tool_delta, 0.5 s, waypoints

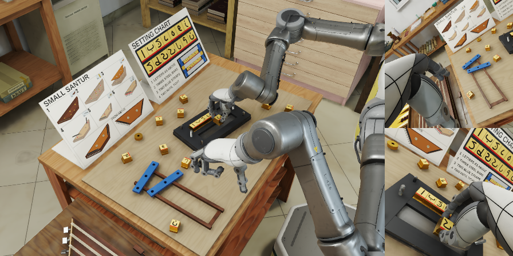R 96 939 1027, 0 100 0, -68 0 73, 20, tips 15 31 134, 26 68 135, 7 68 135, -11 47 60. L 67 689 546, 0 100 0, 86 0 -50, 104, tips 9 10 133, 26 -112 135, 6 -113 135, -11 -43 72. Base. Camera 1843, 0 70 72, 100 0 0

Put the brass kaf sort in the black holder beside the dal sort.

R500500512500500500486t501522493i499489497m500489496r500500500 L500500500500500500500t500500500i500500500r500500500 B500500500
